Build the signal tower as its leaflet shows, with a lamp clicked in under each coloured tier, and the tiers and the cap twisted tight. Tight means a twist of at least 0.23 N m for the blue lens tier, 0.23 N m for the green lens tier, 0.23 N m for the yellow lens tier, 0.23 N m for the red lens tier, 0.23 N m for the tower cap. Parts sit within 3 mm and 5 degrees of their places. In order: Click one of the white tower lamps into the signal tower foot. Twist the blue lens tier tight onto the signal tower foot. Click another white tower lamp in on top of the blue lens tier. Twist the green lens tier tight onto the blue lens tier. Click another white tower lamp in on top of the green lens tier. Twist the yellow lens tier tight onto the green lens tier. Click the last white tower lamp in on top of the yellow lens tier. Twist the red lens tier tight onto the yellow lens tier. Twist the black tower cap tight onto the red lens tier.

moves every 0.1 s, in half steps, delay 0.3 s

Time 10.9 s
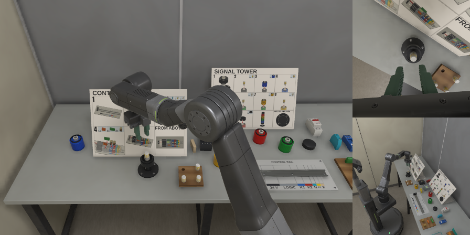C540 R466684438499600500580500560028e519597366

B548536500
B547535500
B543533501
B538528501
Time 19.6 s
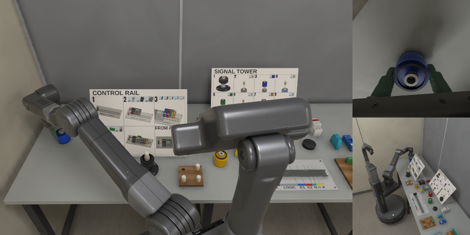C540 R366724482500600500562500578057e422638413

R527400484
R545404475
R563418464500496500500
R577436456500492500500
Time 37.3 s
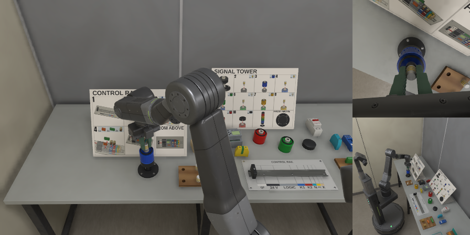C540 R470697436499600501584500555017e510587369

hold
hold
R502490500500500500540
R502470500500498500540
R516460501500496500525
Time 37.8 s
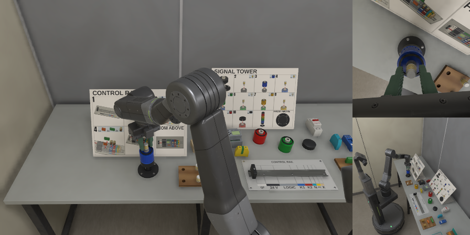C540 R470696436499600500584500555028e510587369

R535462506500494500500
R561474511500494500500
R585488515500494500500
R599500517500494500500
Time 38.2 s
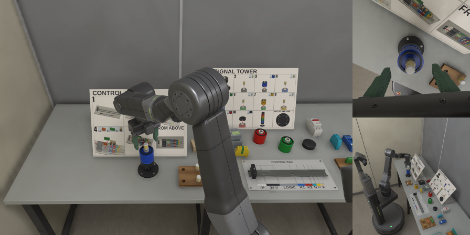C540 R471691436499600500583500556074e512586367

R602506520500492498500
R602510520500492498500
R602510518500494500500
R602508518500494500500
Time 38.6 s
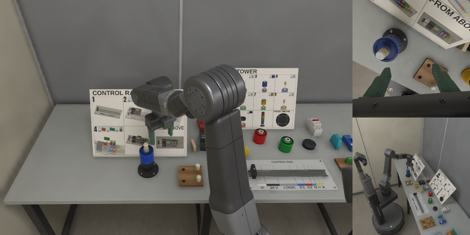C540 R489688440499600500580501560074e520583366

R602508520502492498500
R602508518500492498500
R602508518500494498500
R602508520500494498500
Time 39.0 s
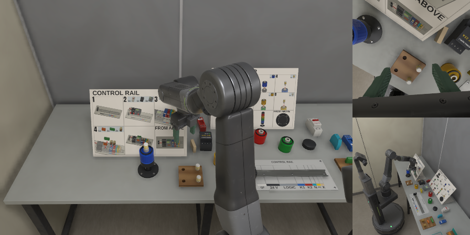C540 R511691444499600500577501564074e528582368

R600508519500492498500
R600508519500492500500
R602510518500494500500
R602510518502494498500
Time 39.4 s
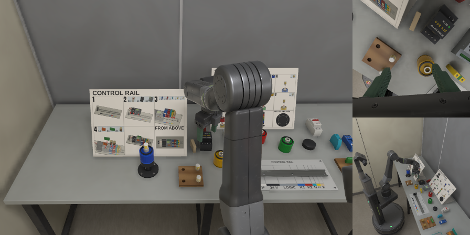C540 R534693449500600500573501568074e535582372

R601508517502494498500
R601508517500494498500
R600508519500492498500
R600510519500492498500
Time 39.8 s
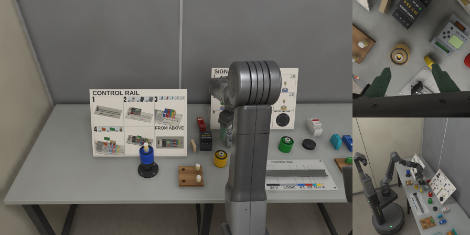C540 R557695453499600500569501572074e543585377

R601508517500494498500
R601508517500494500500
R599508517500494500500
R601508517500494498500
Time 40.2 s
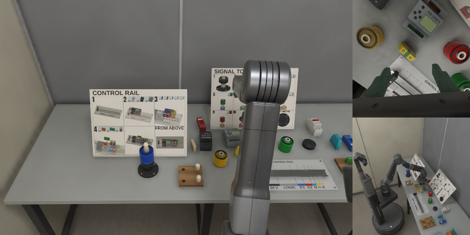C540 R579697458499600500565500576074e552589384

R601508517502492498500
R597510517500492498500
R592512518500494498500
R579520514500494498500
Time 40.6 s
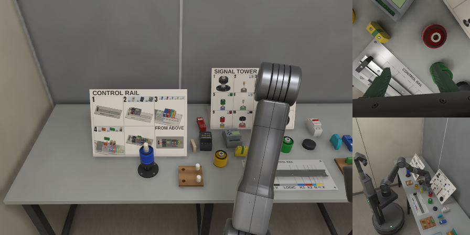C540 R602699462499600499561501579074e563595392

R561528511502494500500
R539530507502496500500
R518528501500496498500
R504520499
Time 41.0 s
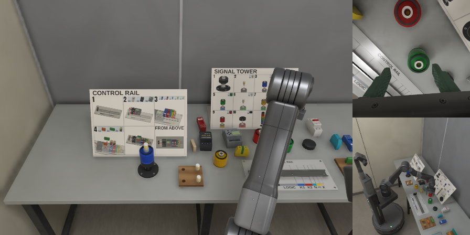C540 R623703466500600499557501582074e574603398

hold
R498500498
hold
hold
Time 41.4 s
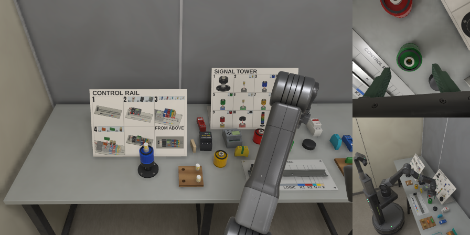C540 R628709467500600500554500584074e578607402

hold
hold
hold
R496498497
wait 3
R497516495
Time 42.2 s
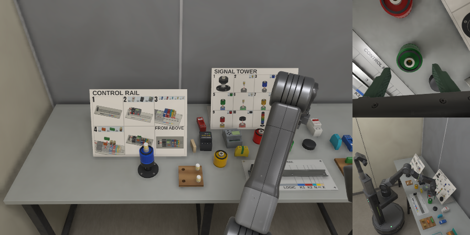C540 R628709467500600500554500584074e578607402

R493536495
R494552497
R496554497
R498544498
R498530498
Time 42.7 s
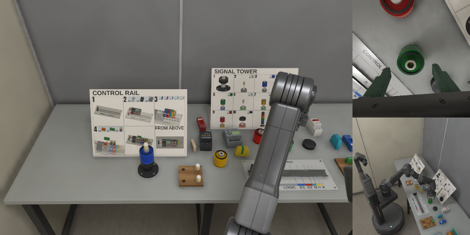C540 R627714467500600500554500584074e578608403

R500514498
hold
hold
R498496498500500500478
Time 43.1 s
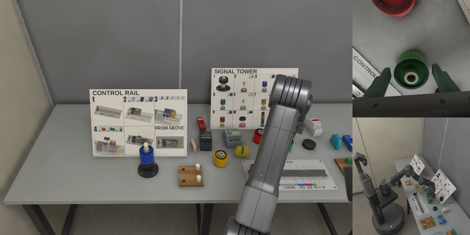C540 R627724467500600500554500584074e580613406

hold
hold
hold
hold
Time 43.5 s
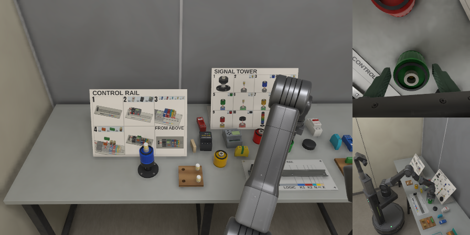C540 R627724467500600500554500584074e580613406

hold
hold
R500498498502500500493
R500498498502500500504
hold
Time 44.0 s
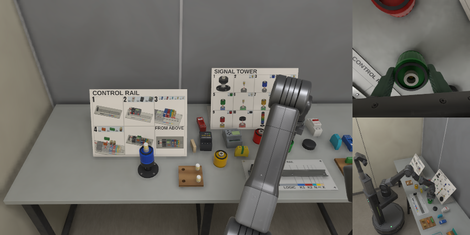C540 R627724467500600500554500584057e580613406

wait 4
R498478498
R498454498
R498432500
R496424499
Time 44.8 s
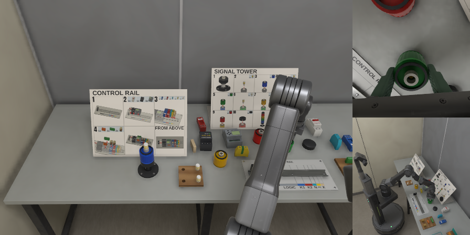C540 R627724467500600500554500584057e580613406

R487432496
R473446491
R444460486500496500500
R414472481498494500500
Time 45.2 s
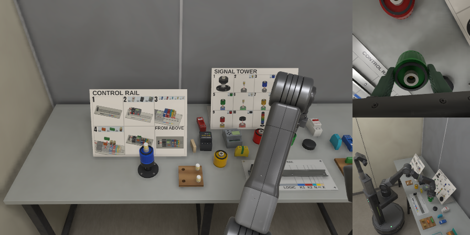C540 R627711467500600500554500584057e578607402

R400478479498492500500
R396480478500492500500
R394480478500492502500
R394480478500492502500
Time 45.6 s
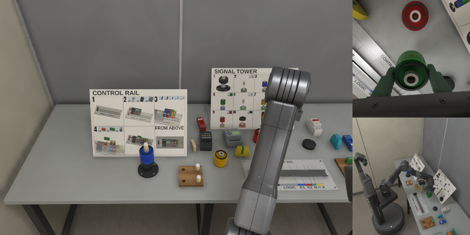C540 R615702464500600500552500585057e570599396

R396480478500492500500
R396480478500494500500
R394480478500494502500
R394482478500492502500
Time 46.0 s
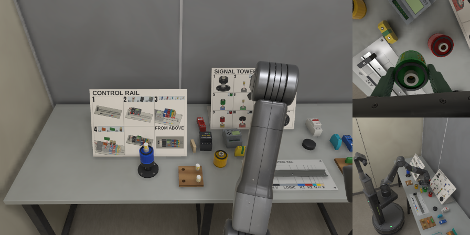C540 R591698460500600500547500588057e558591388

R397482476500492500500
R397480476500492500500
R394480478500492502500
R394480478500492502500
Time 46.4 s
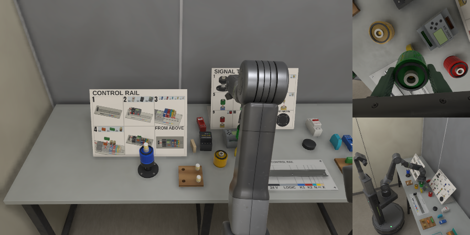C540 R568694455500600500542500591057e547586380

R396480478500492502500
R396482478500492502500
R396482478500494500500
R396480478500494500500
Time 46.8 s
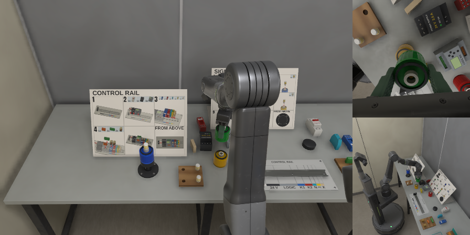C540 R545690451500600500536500593057e539582372

R394480478500492502500
R394480478500492502500
R396480480500492502500
R396482480500492502500
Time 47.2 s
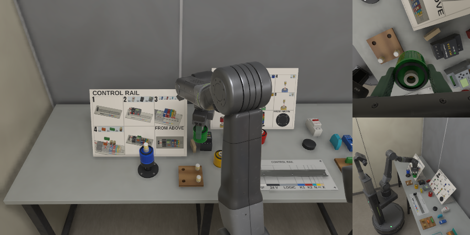C540 R522687446501600500531500595057e532581367

R396482478500492502500
R398482478500492500500
R404484481502494500500
R414488481500494502500
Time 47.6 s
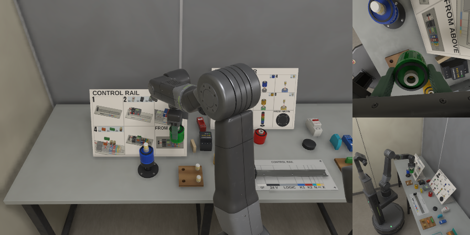C540 R498683442500600500525500597057e525581364

R434498485500494502500
R455512490500494502500
R478532496
R494544497500496500500
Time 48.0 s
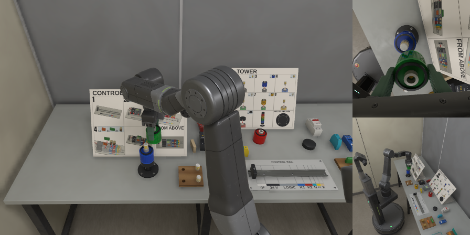C540 R476679437501600500520500598057e517583363

R500542498
R502530498
R502516498
hold
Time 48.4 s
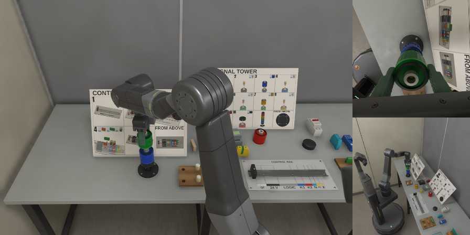C540 R470686436500600500516500599057e513585366

hold
R502498498
hold
hold
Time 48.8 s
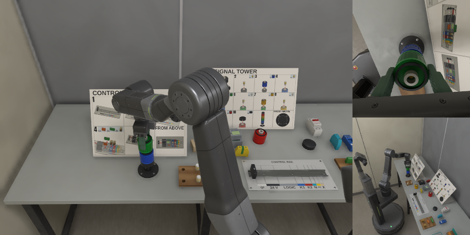C540 R470690436500600500516500599057e511586367

R504498499
hold
R504498499
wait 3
R500506498
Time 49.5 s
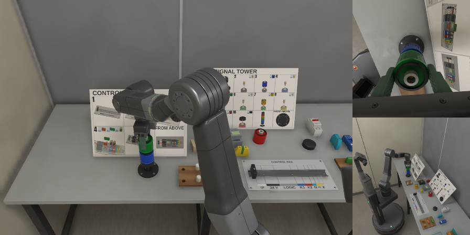C540 R470690436500600500516500599057e512586367

R500516498
R500518500
R500512500500504500500
R500504498500528502500
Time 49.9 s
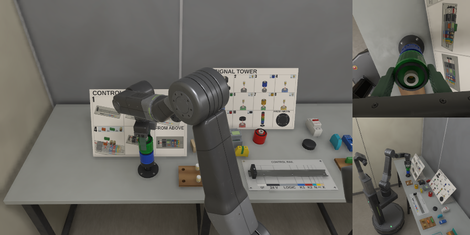C540 R470692436500600500516500599057e511586367

R500504498502556500500
R500504498500584500500
R500504498500602500500
R500504498500608500500
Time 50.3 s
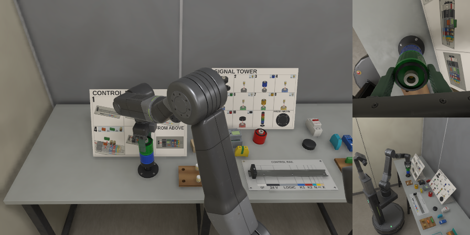C540 R470694436500600500531500595057e511587368

R502504500500608500500
R502502500500602500500
R502502500500592500500
R502502500500574500500
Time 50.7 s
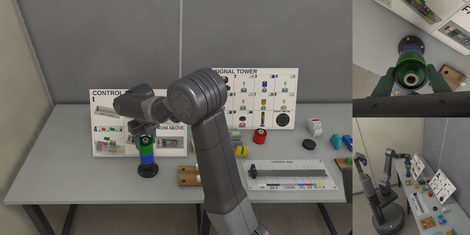C540 R470694436500600500588500548057e511587368

R502502500500554500500
R502502500500538500500
R502500500500526500500
R502500498
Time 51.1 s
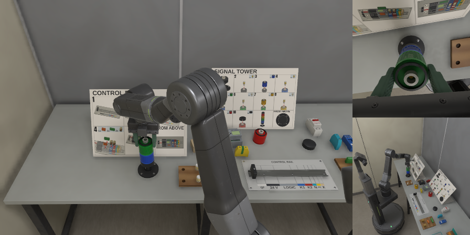C540 R470694436500600500599500488057e511587368

hold
hold
R502500500500506500513
hold
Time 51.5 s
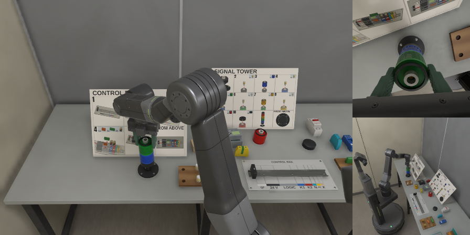C540 R470694436500600500597500475057e510587368

hold
R502500498
R502488498500500500500
R502468498500496500500
R511452498502494500500
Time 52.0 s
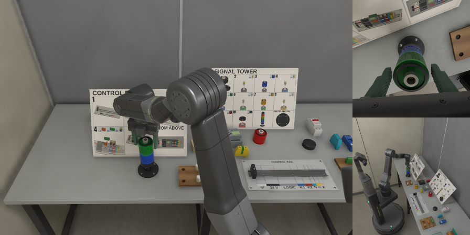C540 R470694436500600500596500474070e510587369

R523442498502490500500
R543450497500486500466
R568470495500484500500
R586492495500482500500
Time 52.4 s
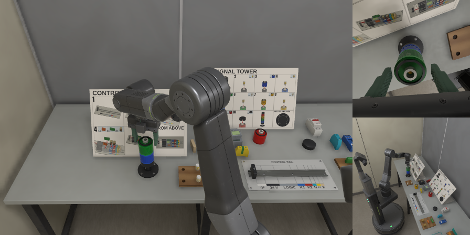C540 R471688436500600500597500476070e513585366

R594510494500482500500
R596526496500484500500
R596534496500486500500
R594542496500484498500
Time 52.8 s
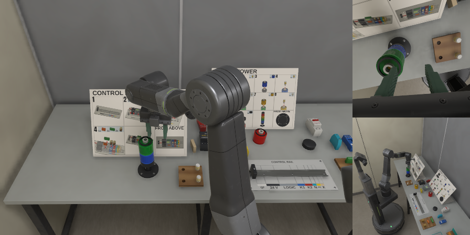C540 R485682435500600500599500488038e522581361

R588550495500484498500
R578558495500484498500
R566562495500486500500
R549564496500488500500
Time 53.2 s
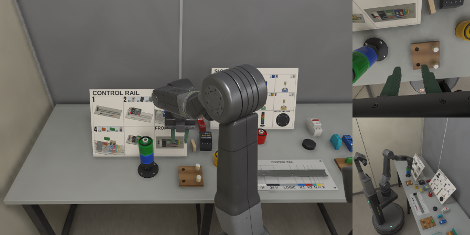C540 R506689435499600500600501500036e528580361

R533564498500490498500
R516554499500492498500
R507538497500494500500
R502520498
